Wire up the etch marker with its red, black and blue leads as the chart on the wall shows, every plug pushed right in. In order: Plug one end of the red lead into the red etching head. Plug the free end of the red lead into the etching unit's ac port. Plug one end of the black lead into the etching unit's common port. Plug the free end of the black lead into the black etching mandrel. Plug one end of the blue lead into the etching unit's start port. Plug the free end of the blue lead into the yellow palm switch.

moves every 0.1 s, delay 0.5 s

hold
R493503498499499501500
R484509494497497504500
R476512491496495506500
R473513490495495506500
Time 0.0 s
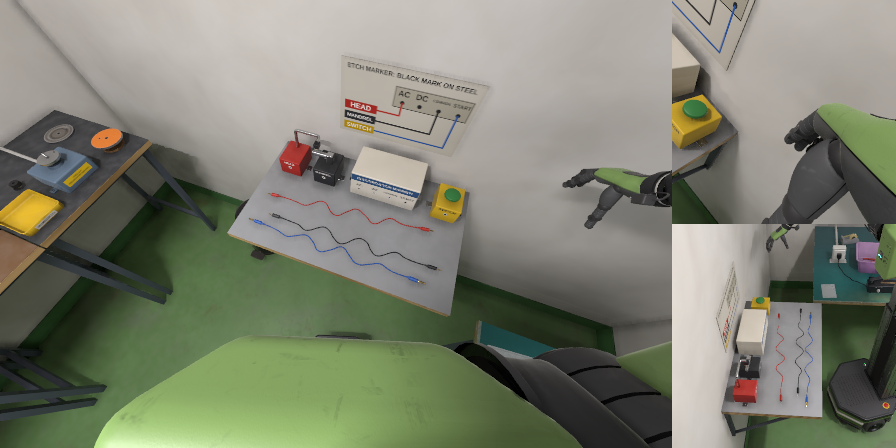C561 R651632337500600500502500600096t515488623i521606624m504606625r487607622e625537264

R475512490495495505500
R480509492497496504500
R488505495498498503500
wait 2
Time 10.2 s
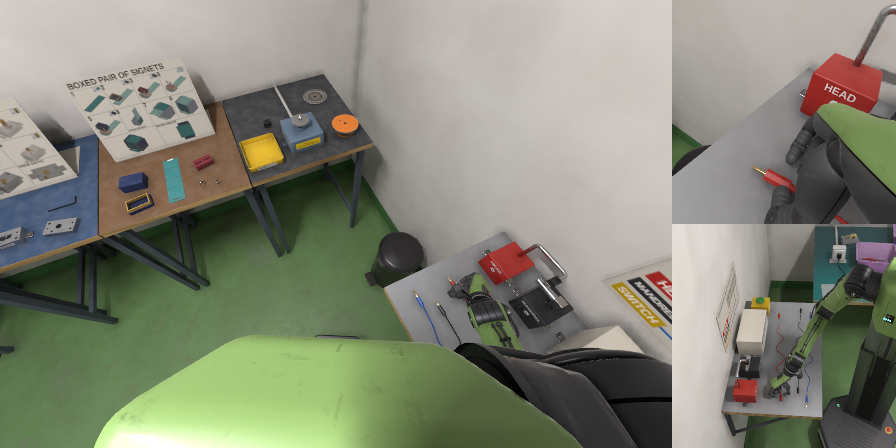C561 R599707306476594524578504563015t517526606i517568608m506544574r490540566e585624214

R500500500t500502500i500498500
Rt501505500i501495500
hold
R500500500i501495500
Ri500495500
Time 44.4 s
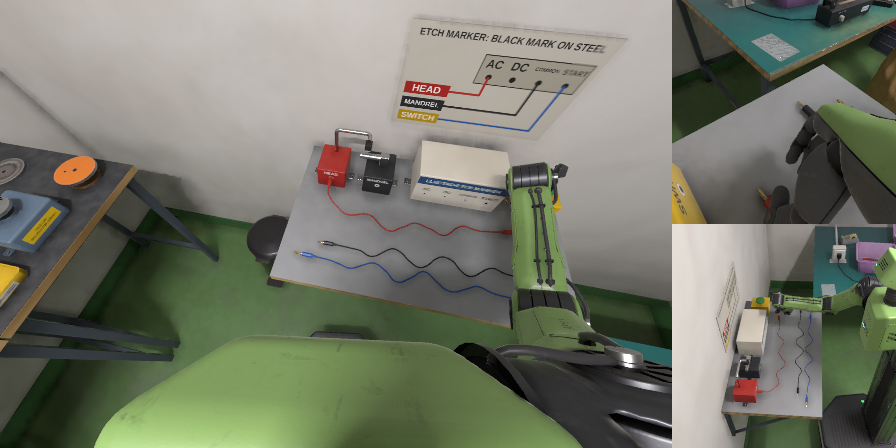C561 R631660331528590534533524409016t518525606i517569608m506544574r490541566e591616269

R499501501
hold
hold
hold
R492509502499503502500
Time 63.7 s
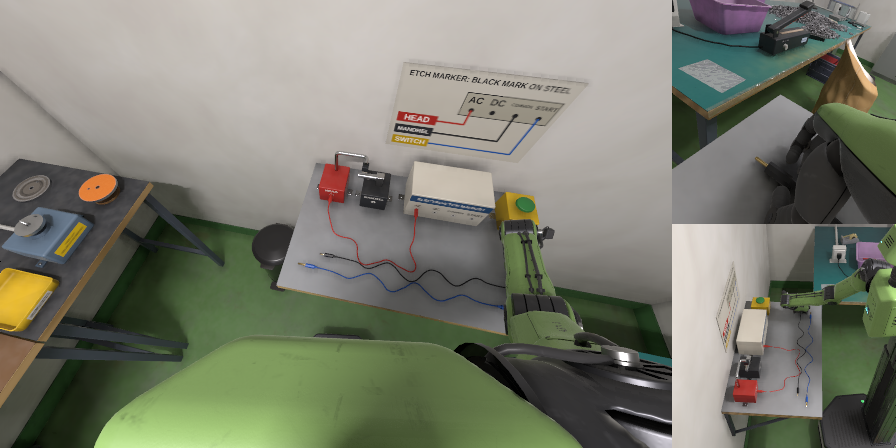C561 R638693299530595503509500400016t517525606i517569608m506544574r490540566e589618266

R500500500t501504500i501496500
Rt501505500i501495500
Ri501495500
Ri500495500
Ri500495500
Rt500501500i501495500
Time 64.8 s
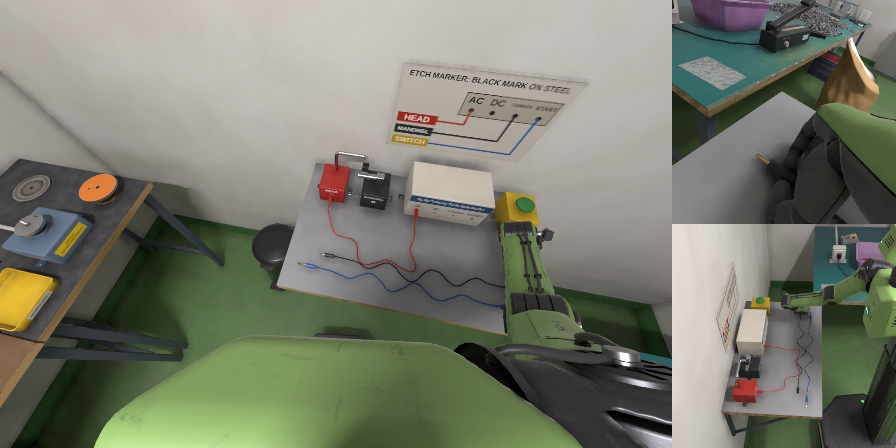C561 R638694299530595503509500400007t518530606i518561608m506544574r490540566e589618266

Rt501508495i502492494m500500497r500500497
Rm500500497
Rt500509497i501491496m500500497r500500497
Rm500500497r500500497
Rt501508497m500500497
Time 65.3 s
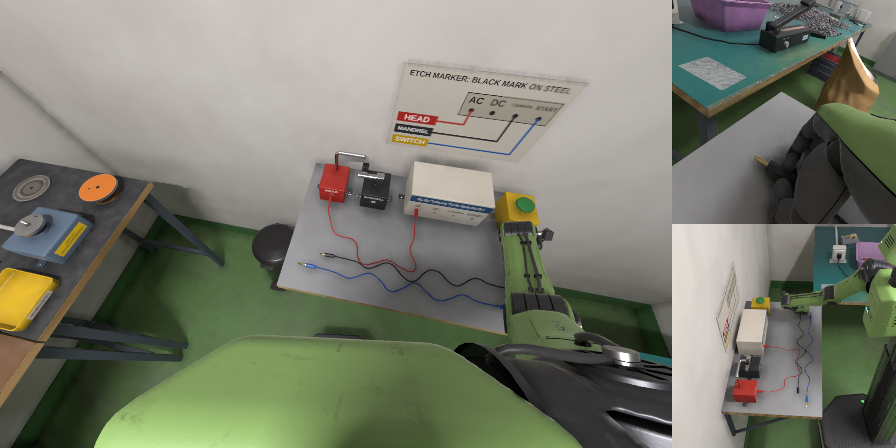C561 R638694299530595503509500400003t518532607i518557609m506544574r490540566e589618266

Ri502491495m500500497r500500497
hold
Rm500500497r500501497
hold
Rm500500497r500501498
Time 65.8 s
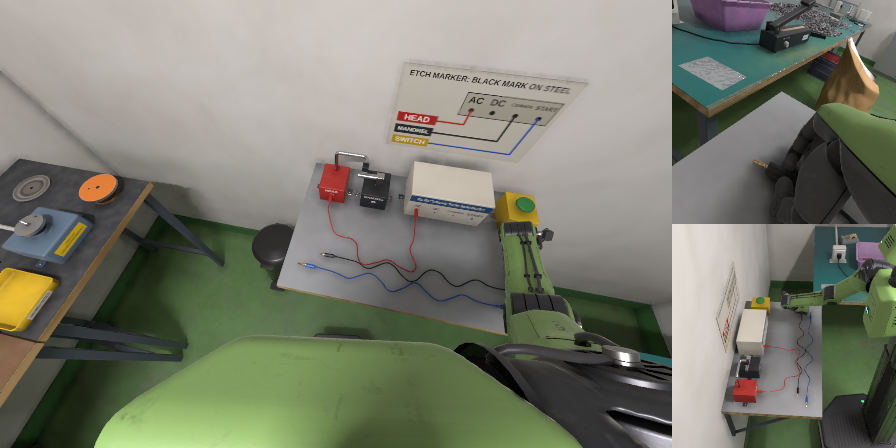C561 R638694299530595503509500400001t517534606i518556608m506544568r490540561e589618266

R500498500
R500495500499499500500
R500492500m500501499r500501499
R500489500499500499500
R500483501499500498500
R500478500498500498500
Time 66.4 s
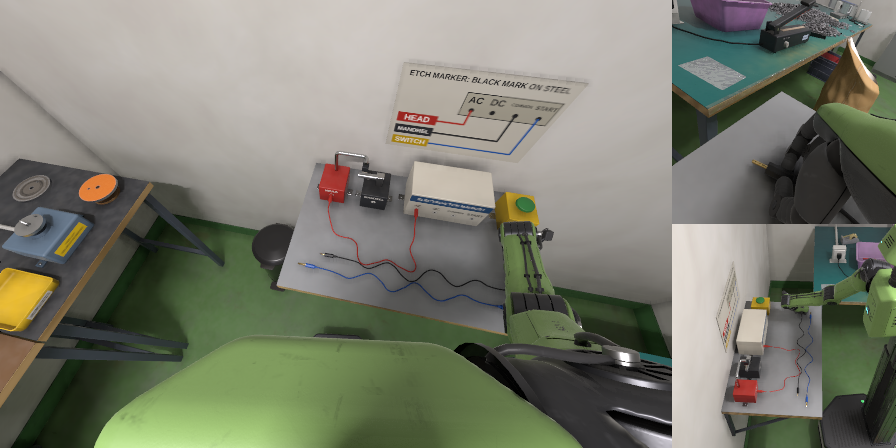C561 R638694299530595503509500400001t517534606i519556608m507544565r490541557e589618266

R499481499498500499500
R499487499
R500494499499500500500
hold
R500500500
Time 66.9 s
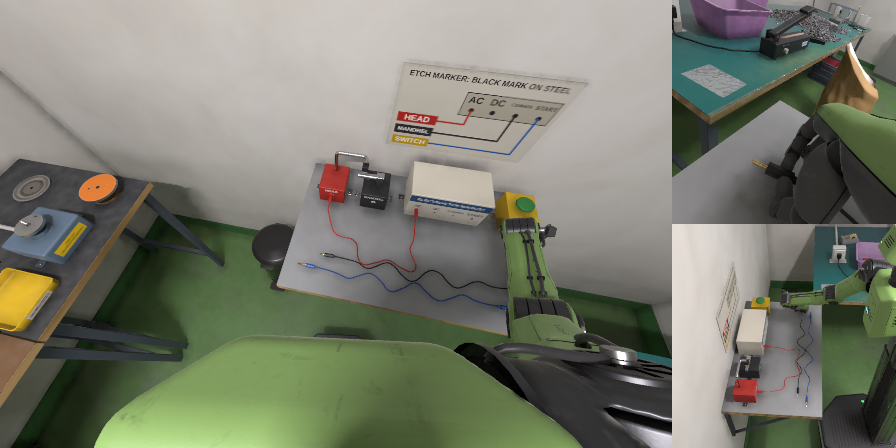C561 R638689299531595502510499401001t517534606i519556608m506545563r490543556e590618264

hold
R499500501501499500500
R496499505502495501500
R492499510502491503500
R488499515503487505500
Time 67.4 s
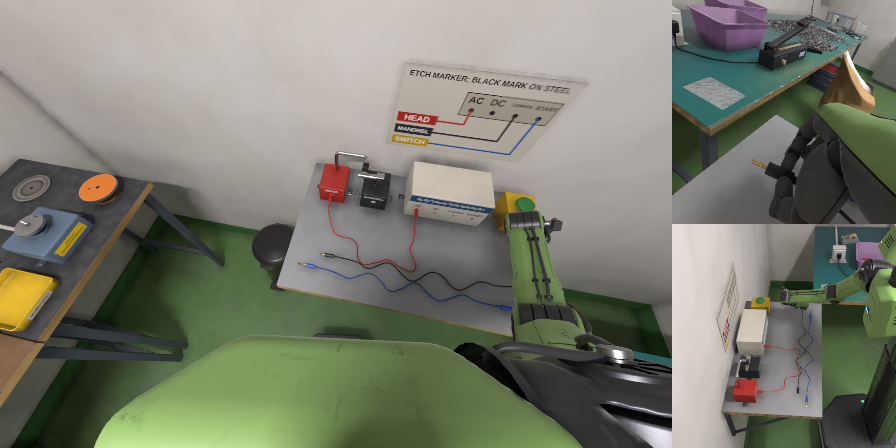C561 R638683299532595499510496401001t517534606i519556608m506545563r490543556e592618262

R485499518504484505500
R484498519505483505500
R484498521505483506500
R484499521504483506500
R483499522504483505500
R482498522505483505500
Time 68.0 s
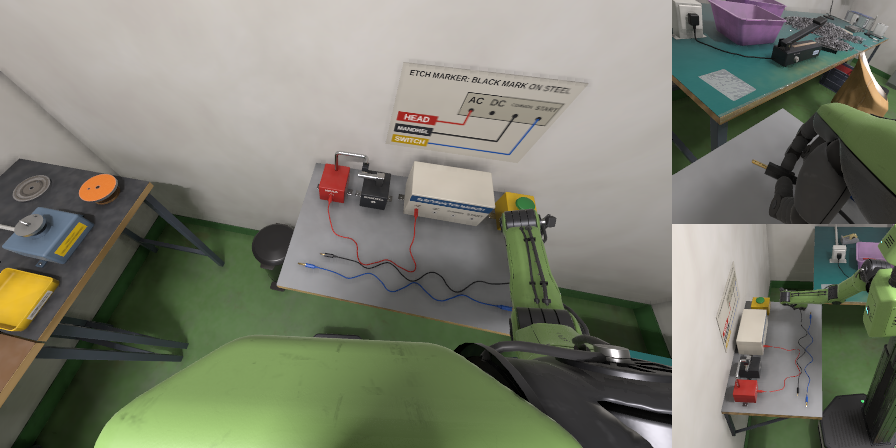C561 R635683303528596507523500403001t517534606i519556608m506545563r490543556e591619260

R482498521505482505500
R481499521504482504500
R481499521504482504500
R480500521504482504500
R478500521505482504500
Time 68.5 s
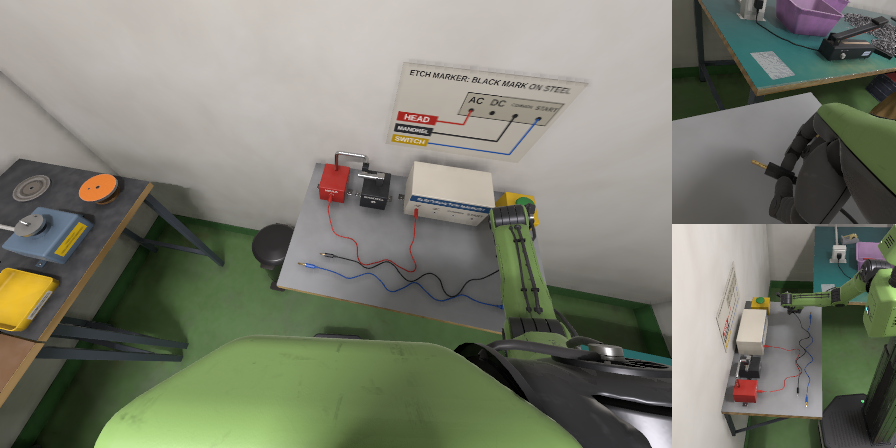C561 R626682314514597521552511415001t517534606i519556608m506545563r490543556e588622256

R478501521505482503500
R478501522504482503500t502507497i501490494r500501500
R477503522504482503500
R477505523504483503500
R478507520504485503500
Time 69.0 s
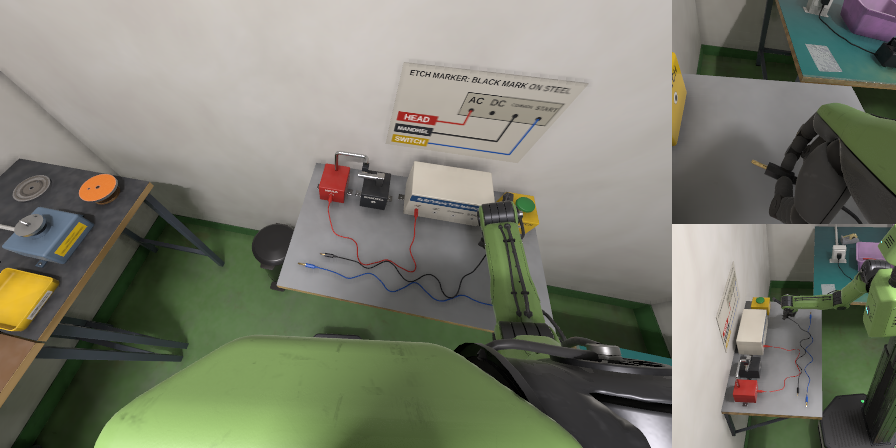C561 R615681326497595530575522438001t517534606i519556608m506545563r490543556e585624255

R481507516503487502500
R486506512503490501500
R490505509502493501500
R494503504501496501500
hold
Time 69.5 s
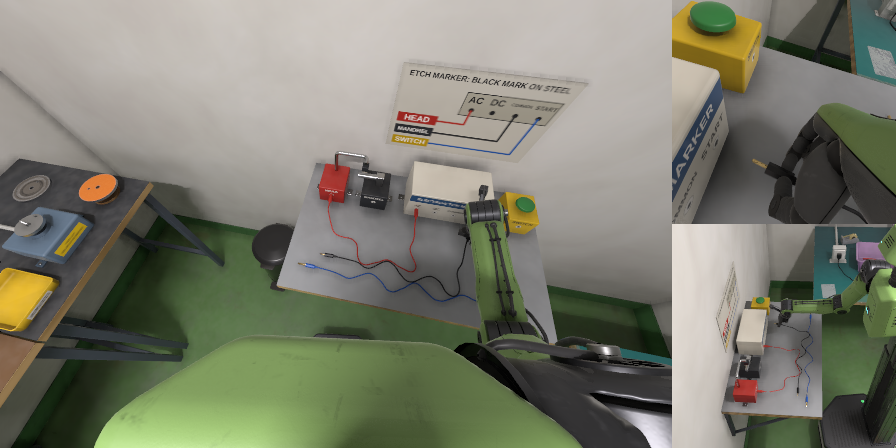C561 R603682337480592533590531468001t518534606i518556608m506545563r490543556e579627256

hold
hold
R500500506501498500500
R501501513502497500500
R501500513502498500500
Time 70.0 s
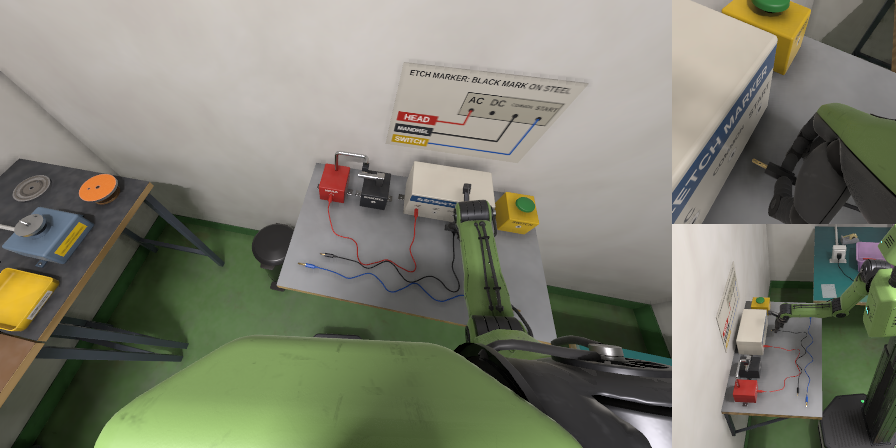C561 R596685343472590533593534485001t518534606i518556608m506545563r490544556e575628258

R501500509
R502500507
R502499507500500500500
hold
R500500502
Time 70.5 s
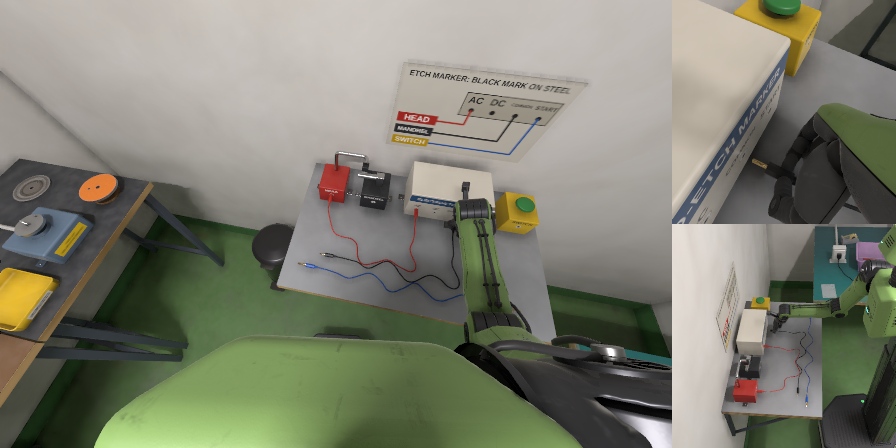C561 R596685347471590534593534488001t518534606i519556608m506545563r490544556e575628260

hold
hold
R500499502t502510496i502489493
R501499504t503515492i504484489
R501500506500500500500t503516491i504483487
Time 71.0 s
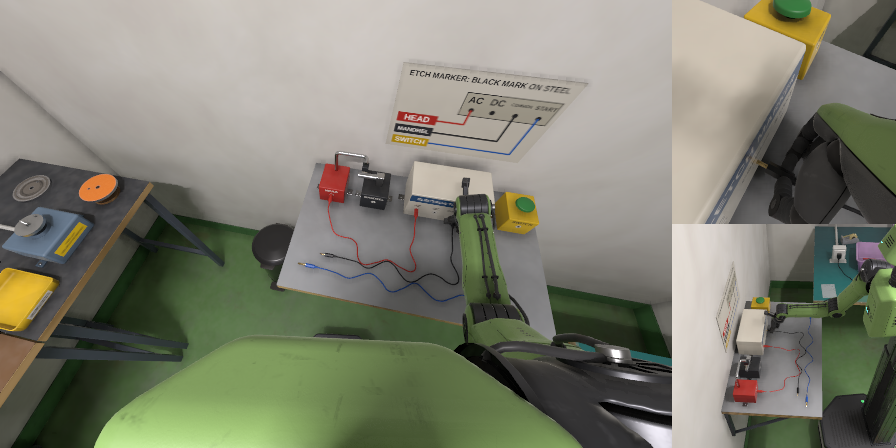C561 R596685350471589534593535489001t518534606i519556608m506545563r490544556e574626263

R500499508t503518491i503481487
R500499508i504482487
R500498509
R500498510501500500500
R501498512
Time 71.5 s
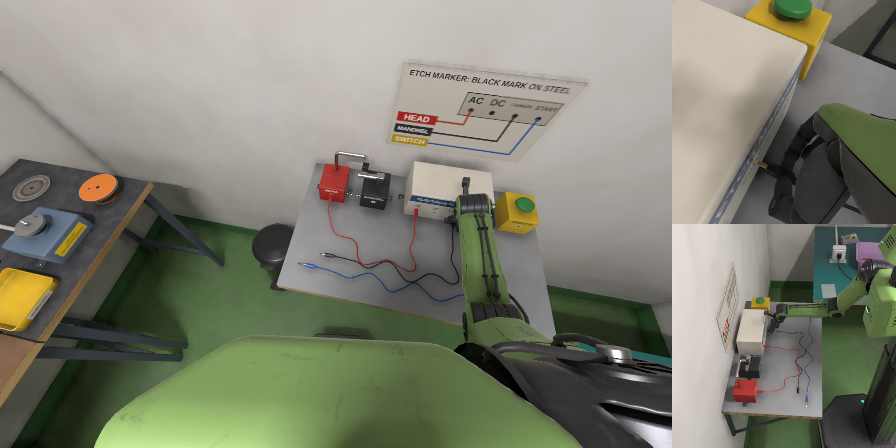C561 R596685351471589534593535489001t518535606i519556608m506545563r490544556e574626264

R501499512
R500498511500499500500
hold
hold
R499498506t504517490i504482488
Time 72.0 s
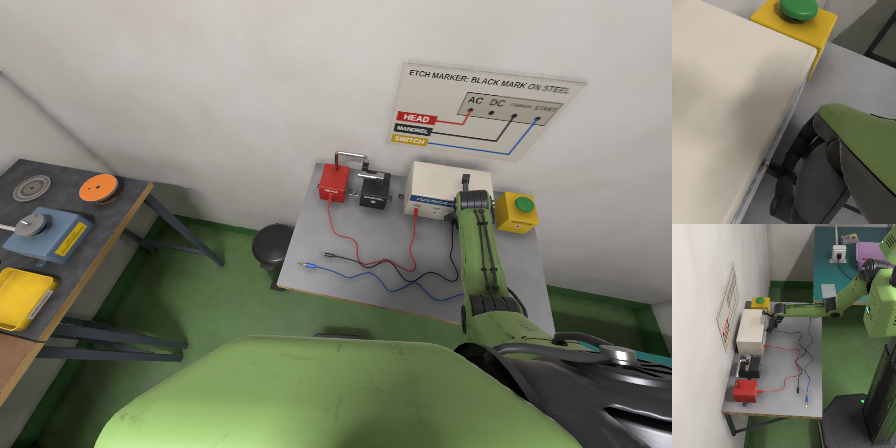C561 R597685353470589534593536488000t517535606i519556608m506545563r490544556e574625268

R498498501
R498499498
R498499496
R498499496
R499500497500500500500
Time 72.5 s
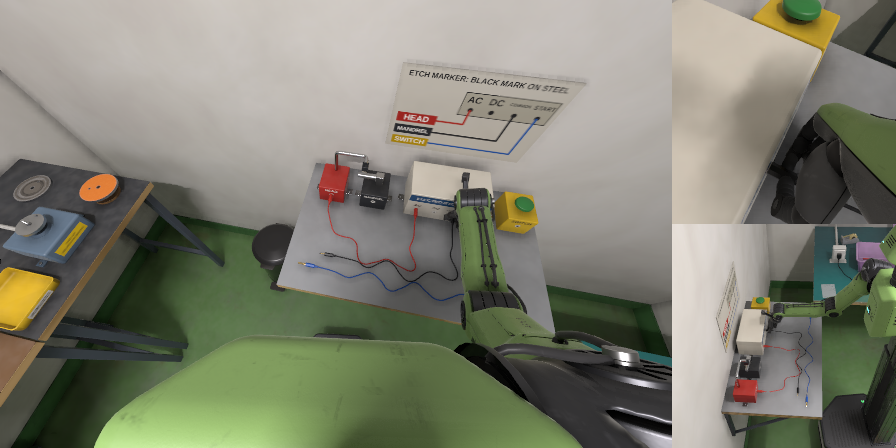C561 R597685354470589534593536489000t516535605i519556608m506545563r490544556e574625269

R499500497
hold
Rt500513493i503486491
R500500498t500505498i501495498
R500500500t500499500i500501500
Rt500498500i499502500
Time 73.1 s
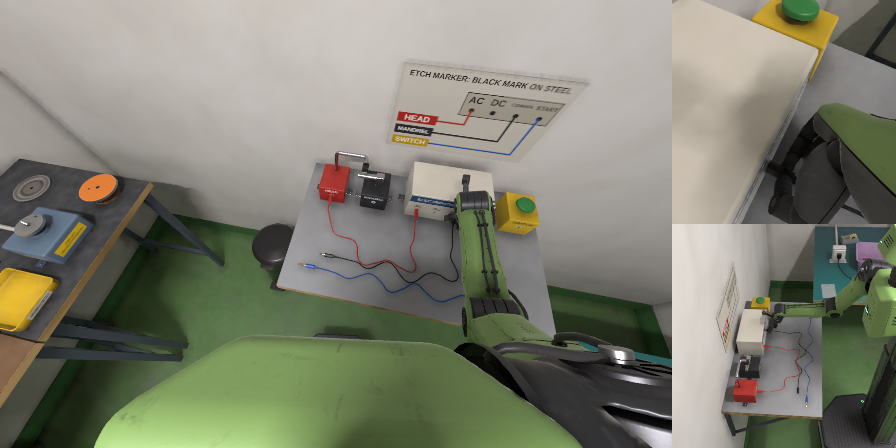C561 R596685352470589534593535489000t518535606i518556608m506545563r490544556e574626265

R500499499t501496501i500503500
R501495496500500499500t500495501i499503499
R502490492t499491501i499511499m500499505r500498504
R503485486500501498500t499494501i499509499m500498507r500497506
R501484480500500497500t499497500m500498508r500497507
R489489472501495497500m500500506r500499506
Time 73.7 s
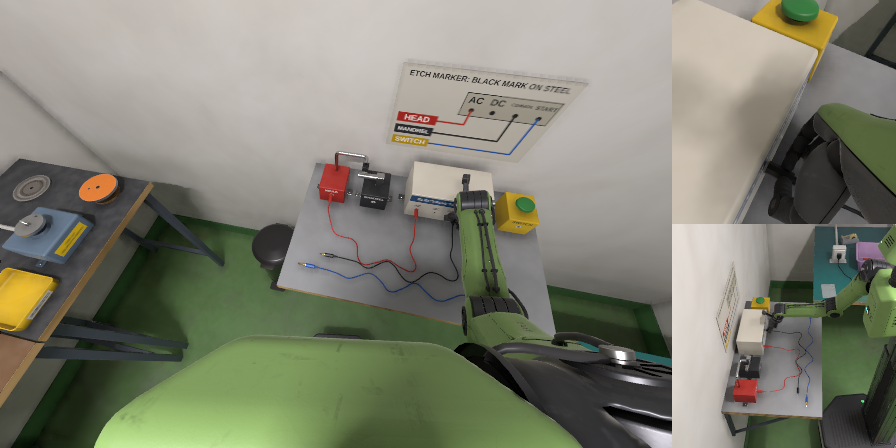C561 R597685353470589534593535489003t518534606i518558609m506545563r490544556e574625266

R477497466502489498500t500500499m500501504r500500504
R473501467502488499500
R475501472502489499500r500500501
R480502479501491500500m500500501r500500501
R486502486501494500500
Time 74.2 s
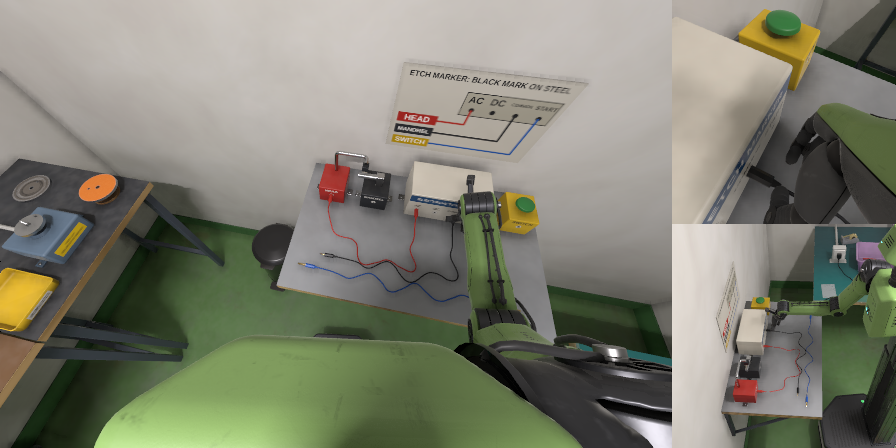C561 R598679347474590534594532488016t517525607i517569608m506543570r490541561e577627259

R492502493
hold
hold
R499500501500500500500
R500500500
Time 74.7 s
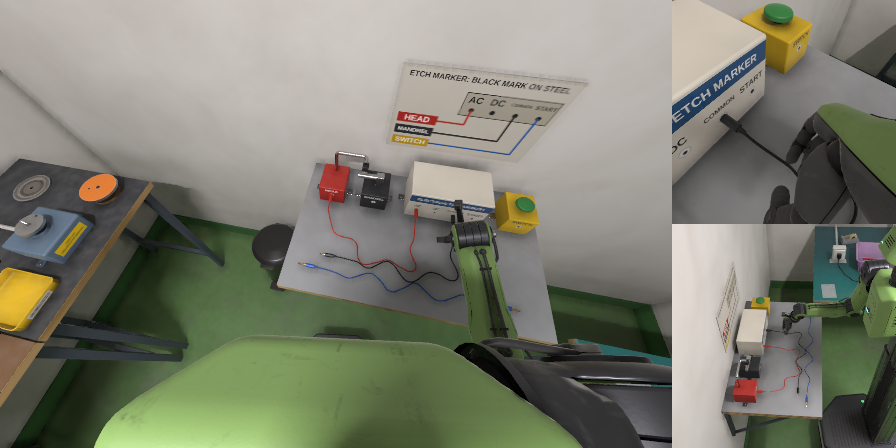C561 R587679331470590532595529507016t517525606i517569608m506544574r490540565e576631239

R500500500
B500500502
B500500511
B500500525
R499500501 B500500539
R498500502 B500500551
B500500560
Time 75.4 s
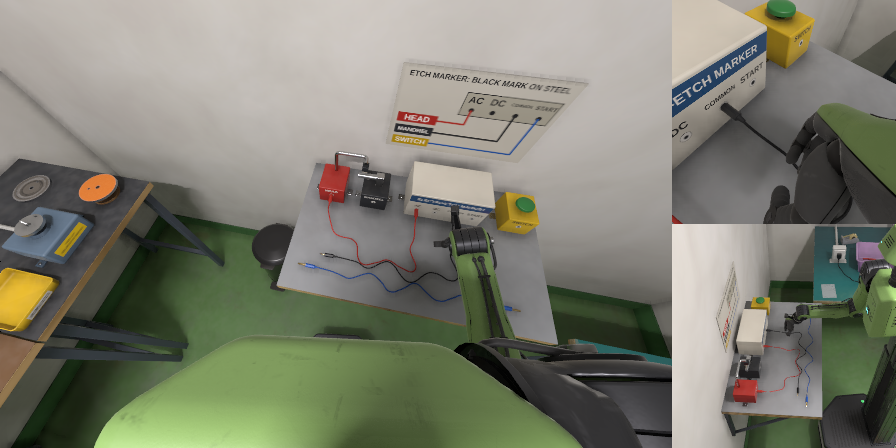C561 R585679329469589532595529510016t517525606i517569608m506543574r490540566e575631236

B500500567
B500500572
R499500500500499500500 B500500576
B500500576
R500500500500500500500 B500500573
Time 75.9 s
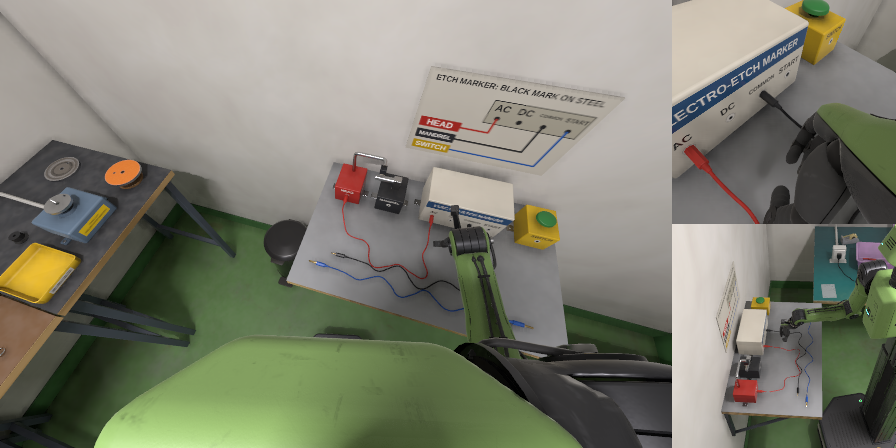C561 R584679329469589532595530510016t517525606i517569608m506543574r490540566e575631237

B500500569
B500500563
B500500554
B500500543
B500500531
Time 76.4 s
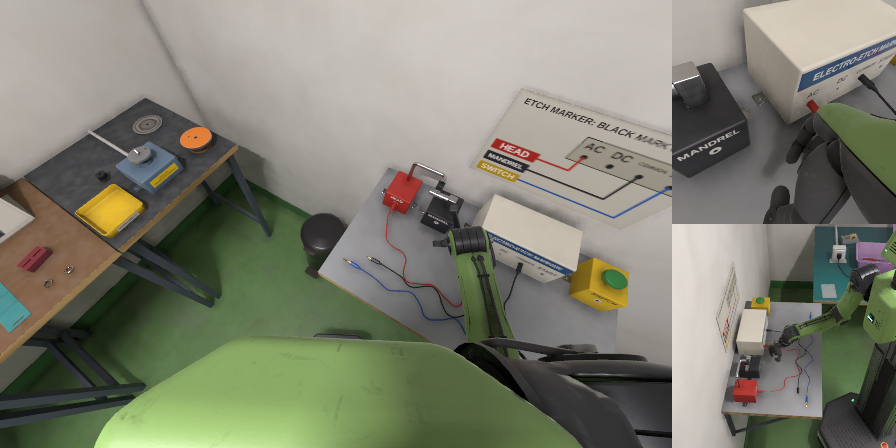C561 R584679329468589532595530511016t517525606i517569608m506543574r490540566e575631237

R500499499 B500500518
hold
R501500499
hold
hold
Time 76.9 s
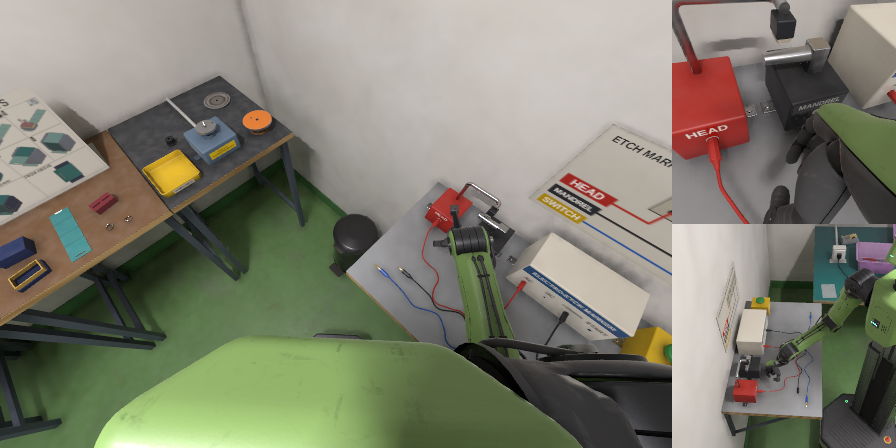C561 R584679329469590532595530510016t517525606i517569608m506543574r490540566e575631237

hold
R496501497501496499500
R493502493501491498500
R489502489502487497500
R486502487503485497500
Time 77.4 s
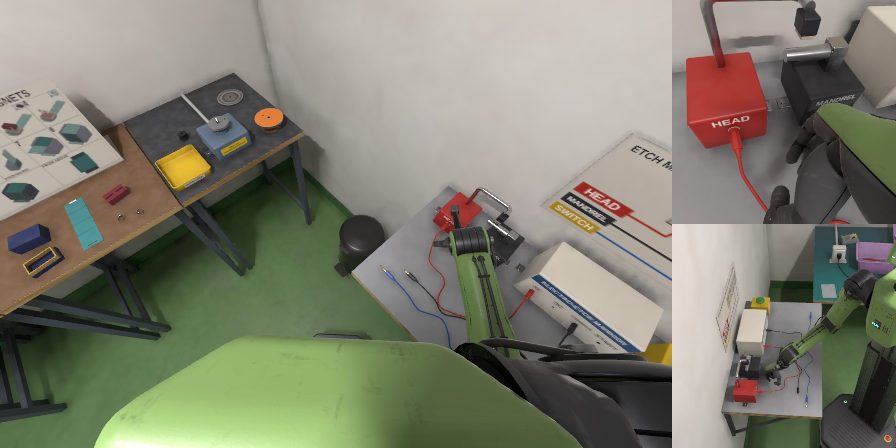C561 R585679329469590532595529510016t517525606i517569608m506543574r490540566e575631237

R485502486503484496500
R485503486503484496500
R485504485503484496500
R485504485503484496500
R484504485503483495500
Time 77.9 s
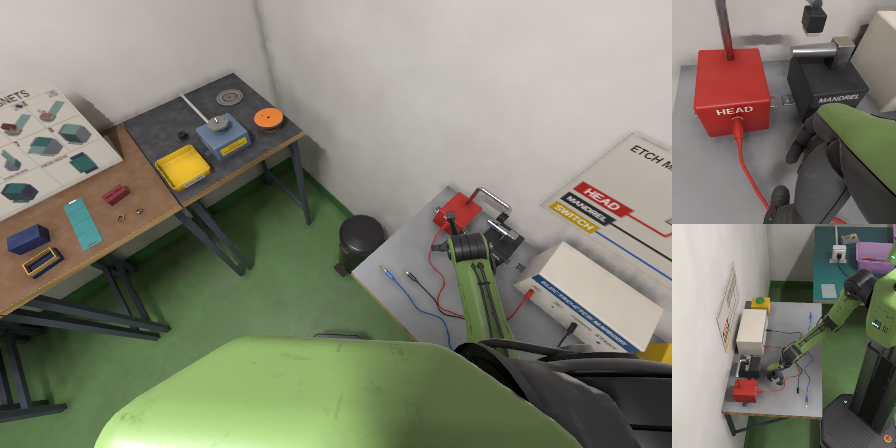C561 R582680326468590530594527522016t517525606i517569608m506543574r490540566e575631232

R483504484503483495500
R483505484503484495500
R483505485503485495500
R484506486503487496500
R486506488503489496500
